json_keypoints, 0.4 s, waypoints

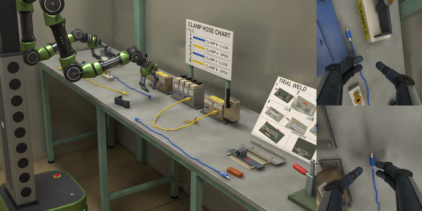R 589 -321 59, 13 0 -99, -99 -1 -13, 29, tips 0 -24 146, 12 22 147, -12 22 146. L 572 286 118, 53 11 -84, 82 -29 49, 29, tips 0 24 145, 12 -23 146, -12 -23 147. Base. Camera -762 -2736 976, 47 81 -35, 86 -50 0
{"right": {"points": [573.7, -321.8, 177.9, 613.5, -321.1, 62.1, 565.0, -321.8, 55.8], "thumb": [0.0, -23.7, 145.6], "index": [11.5, 22.1, 146.6], "middle": [-11.5, 22.3, 146.3]}, "left": {"points": [507.7, 272.4, 218.0, 592.1, 279.0, 129.5, 551.6, 293.4, 105.6], "thumb": [0.0, 23.7, 145.3], "index": [11.5, -22.5, 146.2], "middle": [-11.5, -22.5, 146.6]}, "base": [0.0, 0.0, 0.000]}

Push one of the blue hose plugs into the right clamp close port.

{"right": {"points": [588.7, -321.0, 155.2, 613.7, -321.1, 35.3, 564.8, -321.7, 35.1], "thumb": [0.0, -24.0, 145.5], "index": [11.5, 22.6, 146.5], "middle": [-11.5, 22.5, 146.2]}, "left": {"points": [507.7, 272.5, 217.9, 592.3, 279.0, 129.5, 551.5, 293.5, 105.4], "thumb": [0.0, 24.1, 144.7], "index": [11.5, -22.8, 146.2], "middle": [-11.5, -22.8, 146.5]}, "base": [0.0, 0.1, 0.000]}
